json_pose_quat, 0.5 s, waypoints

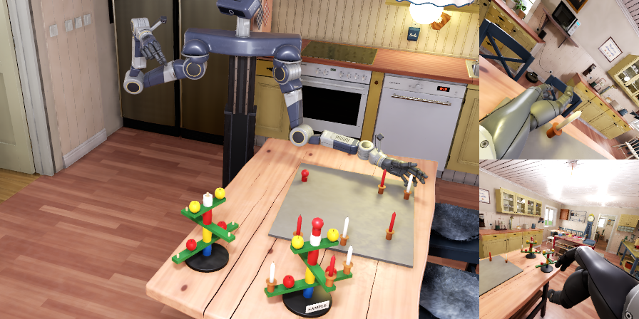R 339 -302 473, 35 58 -74, 91 0 42, 46, tips 15 16 125, 23 77 126, 6 78 126, -10 40 66, -21 39 59. L 482 716 87, 97 14 -18, 15 -99 4, 34, tips 69 -76 93, 19 -132 108, 3 -118 125, -16 -91 122, -32 -61 102. Base. Camera 2279 104 1063, -89 -4 -46, -6 100 4
{"right": {"position": [0.339, -0.302, 0.473], "rotation": [0.062, -0.612, -0.704, -0.354], "gripper": 0.046, "thumb": [0.015, 0.016, 0.125], "index": [0.023, 0.077, 0.126], "middle": [0.006, 0.078, 0.126], "ring": [-0.010, 0.040, 0.066], "little": [-0.021, 0.039, 0.059]}, "left": {"position": [0.482, 0.716, 0.087], "rotation": [0.034, -0.764, -0.069, -0.640], "gripper": 0.034, "thumb": [0.069, -0.076, 0.093], "index": [0.019, -0.132, 0.108], "middle": [0.003, -0.118, 0.125], "ring": [-0.016, -0.091, 0.122], "little": [-0.032, -0.061, 0.102]}, "base": [0.000, 0.000, 0.000]}

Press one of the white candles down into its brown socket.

{"right": {"middle": [0.006, 0.077, 0.126], "ring": [-0.010, 0.041, 0.065], "little": [-0.021, 0.040, 0.059]}, "left": {"position": [0.482, 0.717, 0.087], "rotation": [0.033, -0.769, -0.065, -0.635], "gripper": 0.029, "thumb": [0.056, -0.104, 0.074], "index": [0.027, -0.143, 0.097], "middle": [0.004, -0.153, 0.102], "ring": [-0.018, -0.145, 0.098], "little": [-0.040, -0.122, 0.086]}}
